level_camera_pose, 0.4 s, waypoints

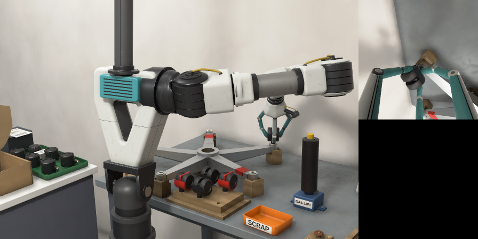R 338 623 1868, 8 86 50, -93 25 -28, 30, tips 0 -23 199, 11 8 196, -22 17 199. Base. Camera 727, -1 28 96, 100 4 0
R585656717508586550407525472030t500500500i500500500m500500500 B500500500

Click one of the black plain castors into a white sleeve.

R585655717508586551407525472037t500495500i504503500m496502500
